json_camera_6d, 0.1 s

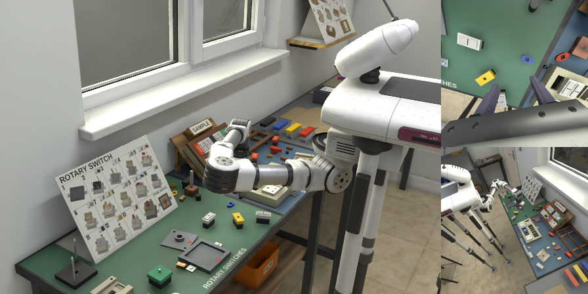R 64 137 1741, -3 91 42, 0 -42 91, 63. Base. Camera 971, 3 -91 -42
{"arm": {"position": [0.064, 0.137, 1.741], "rotation": [-1.000, -0.023, -0.015, -0.004, -0.419, 0.908], "gripper": 0.063}, "base": [0.000, 0.000, 0.000]}

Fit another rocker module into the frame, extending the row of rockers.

{"arm": {"position": [0.033, 0.149, 1.715], "rotation": [-0.987, -0.092, 0.135, 0.161, -0.409, 0.898], "gripper": 0.063}, "base": [0.000, 0.000, 0.000]}
